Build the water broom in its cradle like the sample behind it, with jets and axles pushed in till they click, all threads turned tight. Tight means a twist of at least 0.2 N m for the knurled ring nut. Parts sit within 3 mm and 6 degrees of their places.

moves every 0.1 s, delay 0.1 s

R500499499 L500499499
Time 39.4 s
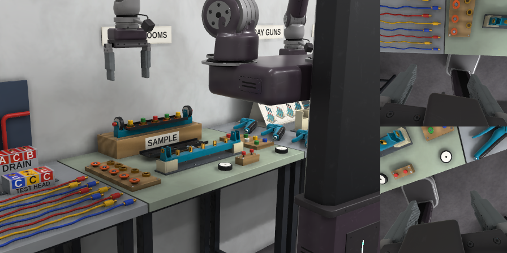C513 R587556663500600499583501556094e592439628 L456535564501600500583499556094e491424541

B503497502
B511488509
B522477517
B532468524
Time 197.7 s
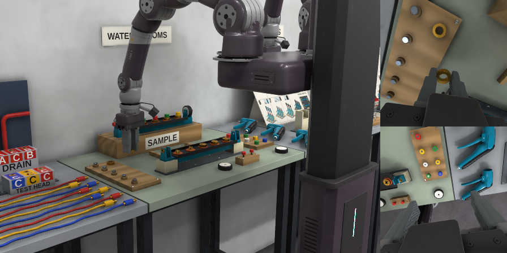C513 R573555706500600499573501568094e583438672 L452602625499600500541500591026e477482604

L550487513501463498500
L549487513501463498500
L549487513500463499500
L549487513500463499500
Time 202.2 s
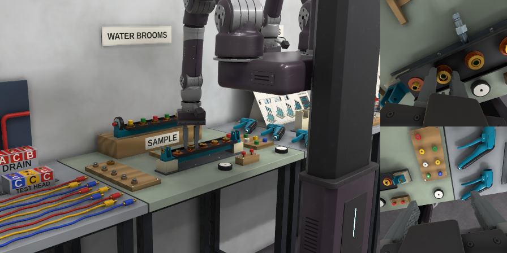C513 R573556706500600499573501568094e583438672 L497604638500600500600500491026e504481620

L500499499500555501500
L500499499500555501500
L500499499500556501500
L500499499500556501500
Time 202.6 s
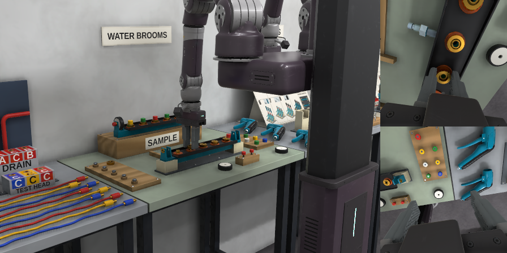C513 R573556706500600499573501568094e583438672 L497605638500600500563500422026e504481620

L500499499500555501500
L500499499500556501500
L500499499501555501500
Re500501501 L500499499501555500500e500501498
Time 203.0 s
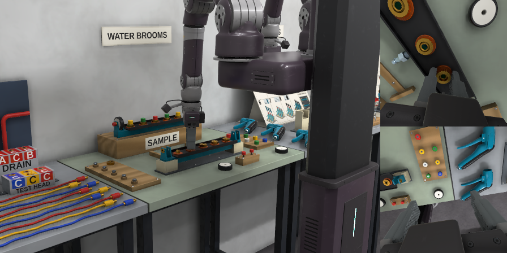C513 R573556706500600499573501568094e583438672 L497605638500600500487500401026e504480621

L500499499500555500500
L500499499500552501500
L500499499500533501500
L500499499500509500510
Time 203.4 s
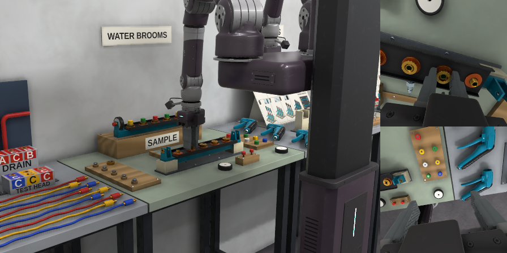C513 R573556706500600499573501568094e583438672 L497605638499600500423500436026e504481620

L500499498500480500508
L500499498500457500500
L500499499500445499500
L500499499501443499500
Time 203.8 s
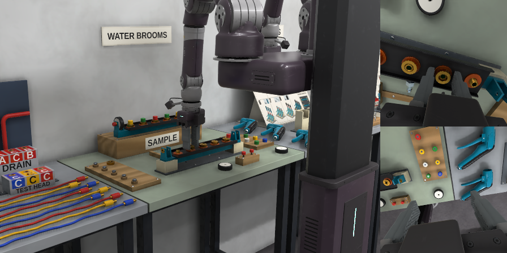C513 R573556706500600499573501568094e583438672 L497605638500600500451500413034e504481620

L500499499501443500500
L500499498500444500500
L500499499500444499500
L500499499500443499500
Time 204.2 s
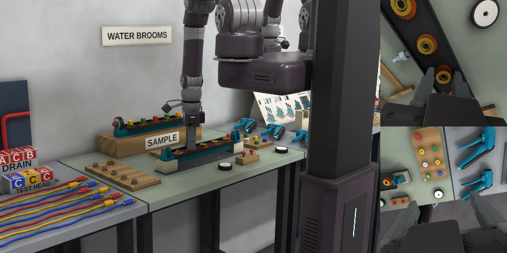C513 R573556706500600499573501568094e583438672 L497604638500600500531500405034e504481620

L500499499500444500500
L500499499501444500500
L500499499501444500500
L500499499501443499500
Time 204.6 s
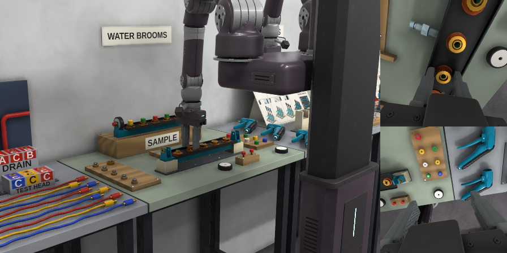C513 R573556706500600499573501568094e583438672 L497604638499600500590501457034e504481620

L500500498500443499500
L500500498500444499500
L500499499500444499500
L500499499501443500500
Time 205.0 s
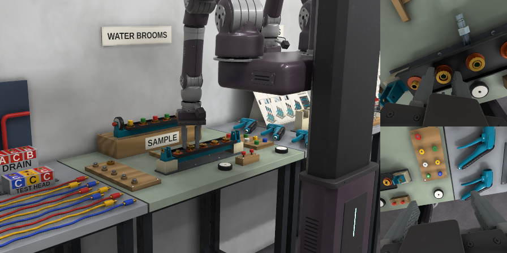C513 R573556706500600499573501568094e583438672 L497605638500600500593500536034e504481620

L500499499501444500500
L501499499501444499500
L500499499500443499500
L500499498500443499500
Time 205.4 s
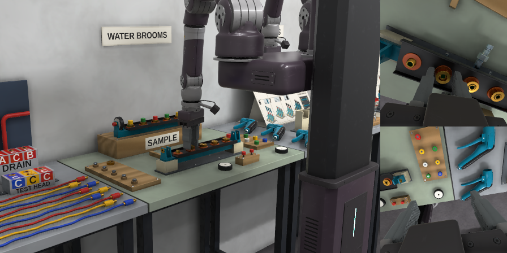C513 R573556706500600499573501568094e583438672 L497604638500600500537500593034e504481620

L500499498501444500500
L500499499501444500500
L500499499500444499500
L500499499500444499500
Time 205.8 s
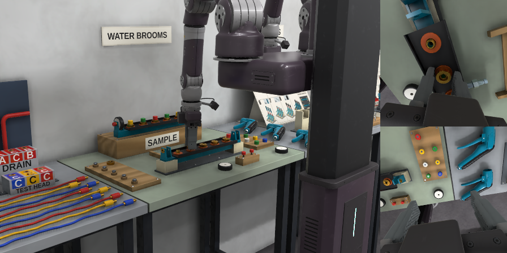C513 R573556706500600499573501568094e583438672 L497604638500600500457500590034e504480620

L500500499501444500500
L500500499501444500500
L500499498501443500500
L500499499500447500500
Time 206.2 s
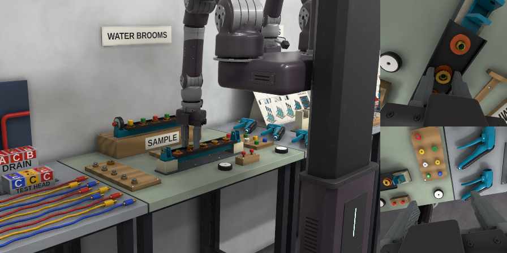C513 R573556706500600499573501568094e583438672 L497604638500600500405500531034e504480619

L500499499500466499500
hold
L500499498
L500499498500500501482
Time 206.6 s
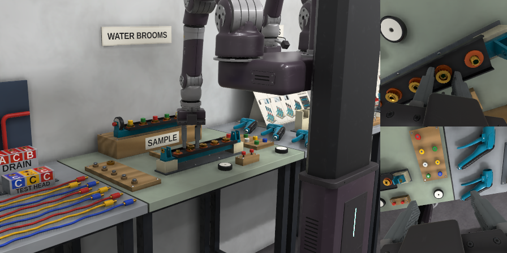C513 R573556706500600499573501568094e583438672 L497604638500600500400500491034e504481619

hold
hold
hold
hold
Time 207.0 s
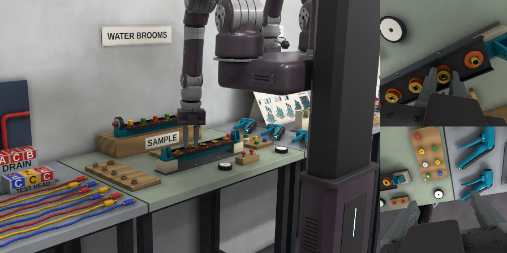C513 R573556706500600499573501568094e583438672 L497604638499600500400499491025e504480619

hold
L500500499500523500500
L500500499500546500500
L500500499500556500500
L501500499500556500500
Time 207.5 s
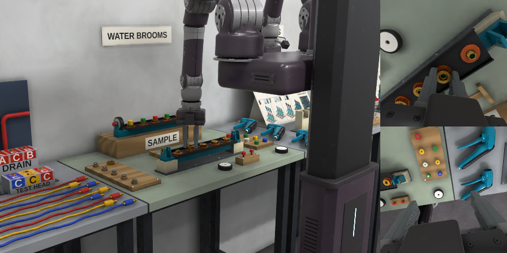C513 R573556706500600499573501568094e583438672 L497604638500600500405500532025e504480620

L501500499500557501500
L501500499500556501500
Re500500501 L501500499500556500500e501501498
L501499499500557500500
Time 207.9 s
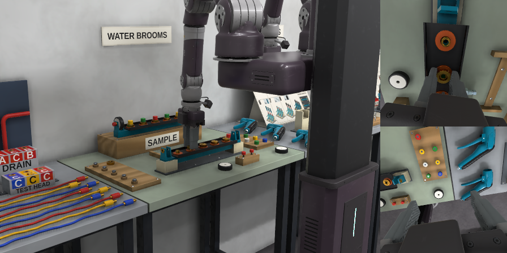C513 R573556706500600499573501568094e582438672 L497604638499600500458500591025e504480620

L500499499500557500500
L500499499499557501500
L500499499499557501500
L500499499500556501500
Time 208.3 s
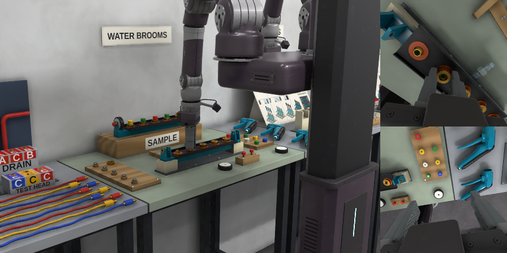C513 R573556706500600499573501568094e583438672 L497604638499600500538500593025e504481620

L500500499500556500500
L500499499499557500500
L500499499499557501500
L500499499500556501500
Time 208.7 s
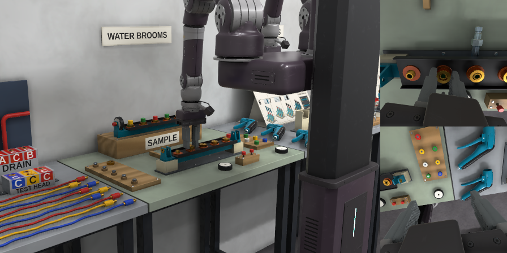C513 R573556706500600499573501568094e583438672 L497604638500600500594500535025e504481620

L500499499500556501500
L500499499500557501500e500500499
L500499499500557500500
L500499499500557500500
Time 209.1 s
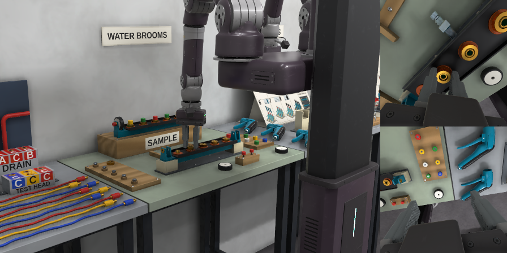C513 R573556706500600499573501568094e583438672 L497604638500600500590500456025e504481620

L500499498500557501500
L500499499500557501500
L500499499500556501500
L500499499500556500500
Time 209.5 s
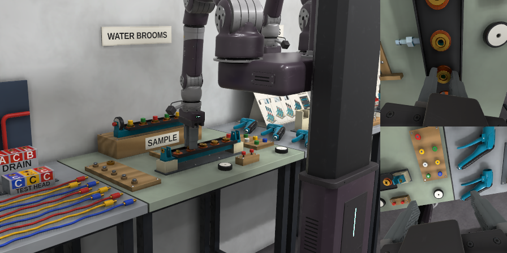C513 R573556706500600499573501568094e583438672 L497605638500600500529500404024e504480621

L500499499500556500500
L500499499500557501500
Re500500501 L500499499500557501500e501501497
L500499499500552501500
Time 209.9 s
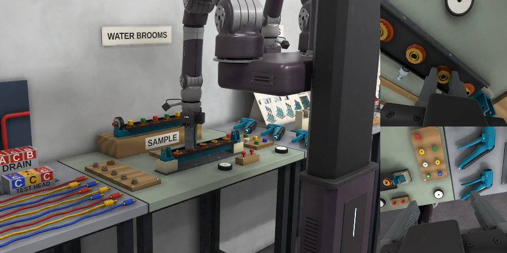C513 R573556706500600499573501568094e583438672 L497605638500600500450500413024e504480621

L500499499500534500500
L500499499500509500510
L500499499500480500500
L500499499500457500500
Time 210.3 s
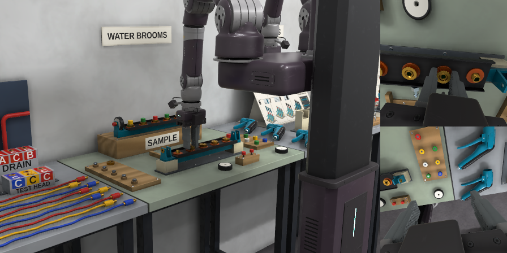C513 R573556706500600499573501568094e583438672 L497605638500600500424500435034e504481621

L500500498501446500500
L500500498501444500500
L500499499501443499500
L500499499500443499500
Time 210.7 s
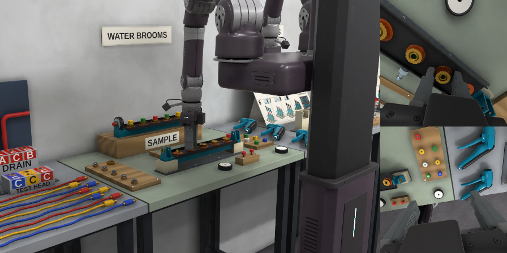C513 R573556706500600499573501568094e583438672 L497605638499600500490500401034e504481620

L500499498500444499500
L500499499500443500500
L500499499500443500500
L500499498501443499500
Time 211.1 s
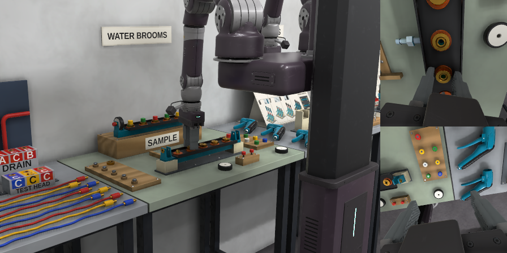C513 R573556706500600499573501568094e583438672 L497605638499600500566500425034e504481620

L500499498501444499500
L500500499500444499500
L500500499500444499500
L500499499500444500500
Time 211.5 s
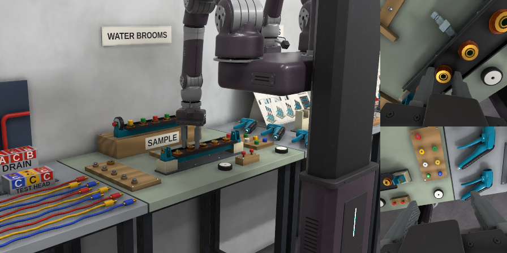C513 R573556706500600499573501568094e583438672 L497605638500600500600500497034e504481620

L500499499501443500500
L501499499501443500500
L500499498501444499500
L500499498500444499500
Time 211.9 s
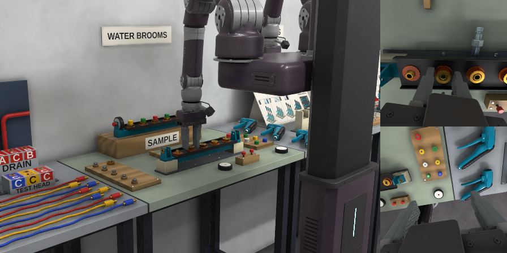C513 R573556706500600499573501568094e583438672 L497605638499600500571500571034e504481620

L500499499500443499500
L500500499501443500500
L500500499501444500500
L500499499501444499500
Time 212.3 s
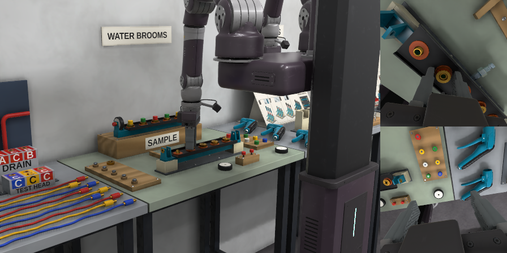C513 R573556706500600499573501568094e583438672 L497605638499600500497500600034e504481620

L500499499501444499500
L500499499500444499500
L500499499500443500500
L500499499500443500500
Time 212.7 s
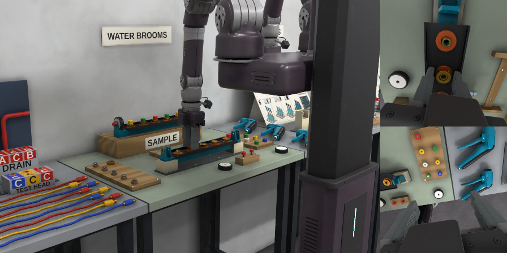C513 R573556706500600499573501568094e583438672 L497605638500600500425500566034e504481620

L500499499501443500500
L500499499501447500500
L500499499501466500500
hold
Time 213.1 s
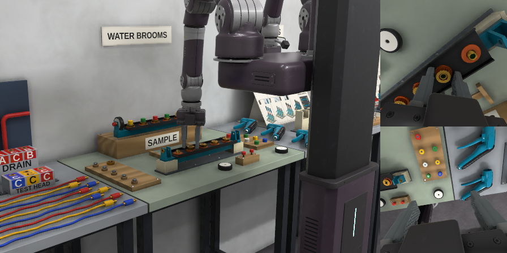C513 R573556706500600499573501568094e583438672 L497605638499600500400499495034e504481619

L500500498500498500500
L500500498500500500482
hold
hold
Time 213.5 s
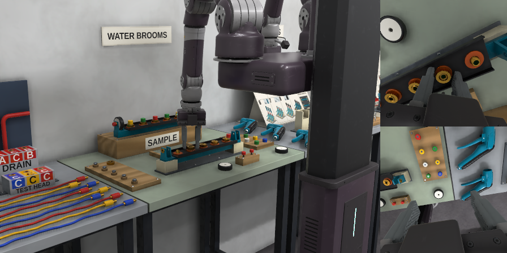C513 R573556706500600499573501568094e583438672 L497605638499600500400499491025e504481619

hold
hold
hold
L500499499500523500500
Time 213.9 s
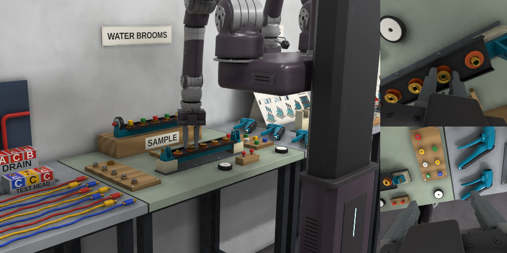C513 R573556706500600499573501568094e583438672 L497605638499600500400499491025e504481619

L500499499500546500500
L500499499499556500500
L500499499499556501500
L500499499500556501500
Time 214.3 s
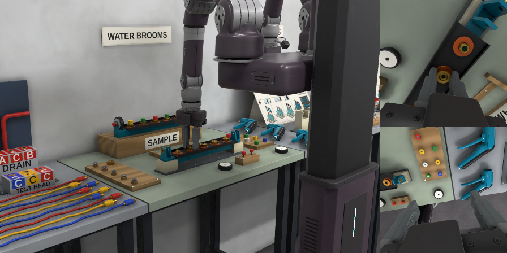C513 R573556706500600499573501568094e583438672 L497605638499600500419500559025e504481620

L500499499500556500500
Re500501501 L500499499500556500500e500501498
L500499499500557500500
L500499499500557501500
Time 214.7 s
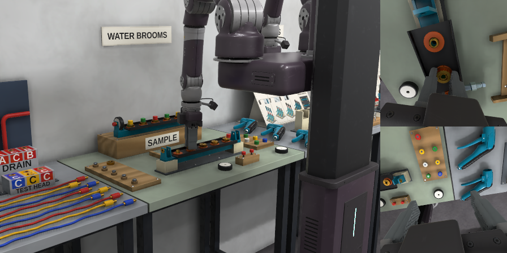C513 R573556706500600499573501568094e583438672 L497605638500600500488500599024e504481619

L500499499500556501500
L500499499499556501490
L500499499499557500500
L500499499499557500500
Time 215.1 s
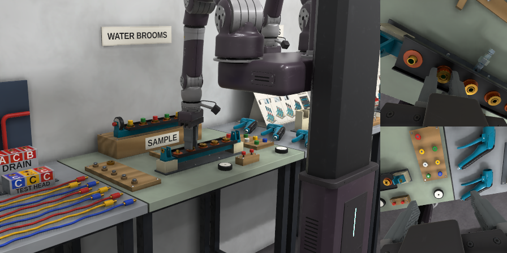C513 R573556706500600499573501568094e583438672 L497605638500600500564500577024e504481620

L500499499500557501500
L500499499500556501500
L500499499500556501500
L500499499500556501500
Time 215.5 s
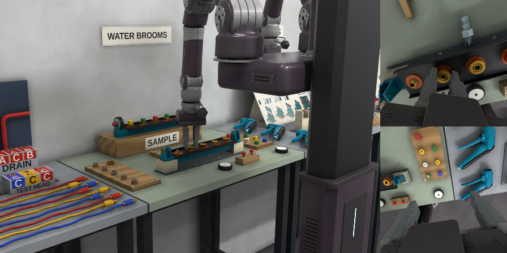C513 R573556706500600499573501568094e583438672 L497605638500600500600500507024e503481621

L500499499500557501500
L500499499500557501500
L500499499500557501500
L500499499500557501500
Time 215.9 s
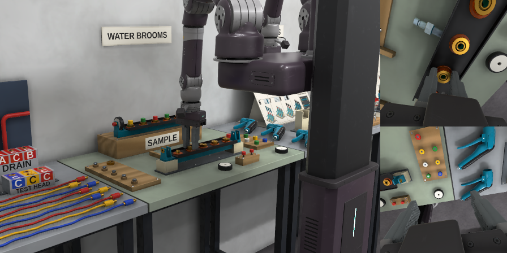C513 R573556706500600499573501568094e583438672 L497605638501600500573500431024e503481621

L500499499500557501500
L500499499500556501500
L500499499500556501500
L500499499500556501500
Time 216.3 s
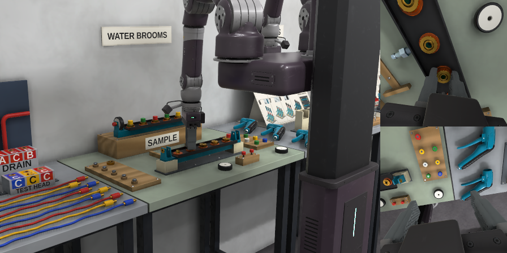C513 R573556706500600499573501568094e583438672 L497605638500600500499500400024e503481621

Re500500501 L500499499500556501500e501500498
L500499499500556500500
L500499499500553500500
L500499499500534500500
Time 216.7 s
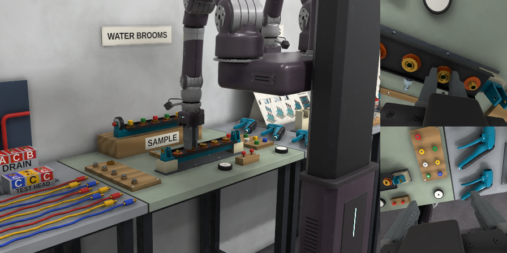C513 R573556706500600499573501568094e583438672 L497605638500600500428500431024e503481621

L500499499500510500510
L500499499500480500500
L500499498500457500500
L500499498501446500500
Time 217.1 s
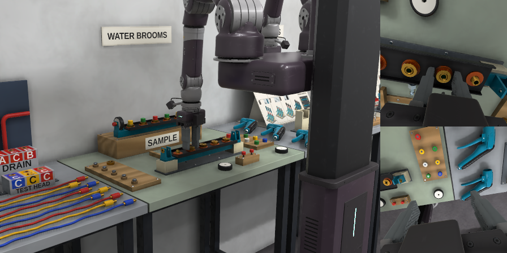C513 R573556706500600499573501568094e583438672 L497605638500600500442500418034e503481621

L500499499501444500500
L500499499500444499500
L501500498500444499500
L500500498500444499500
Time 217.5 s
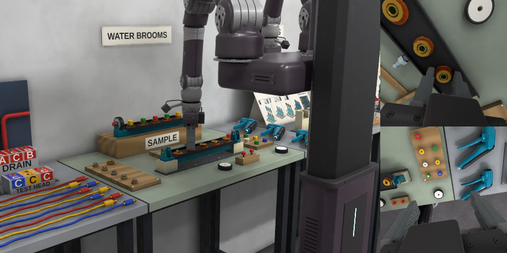C513 R573556706500600499573501568094e583438672 L497605638500600500520500402034e504481621

L500499498501444500500
L500499499501444500500
L500499499500444499500
L500499499500444499500
